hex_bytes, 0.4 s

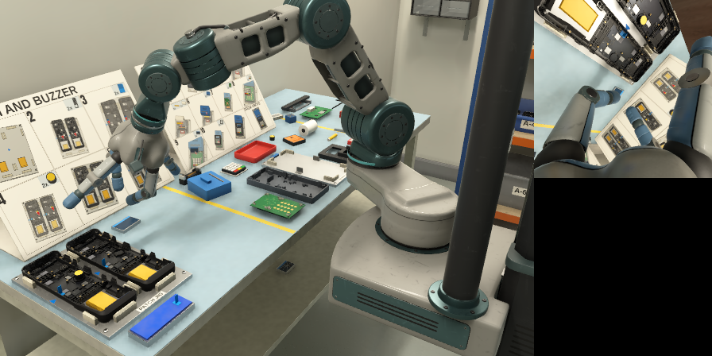R -276 464 884, -39 91 15, -70 -40 60, 21, tips 0 -20 158, 124 0 138, 0 20 158, -124 0 138. Base. Camera 586, 0 44 90, 100 0 0

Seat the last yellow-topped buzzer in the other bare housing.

3849237674EC8F57FEDDD800800800800800800800800800800800800800800800
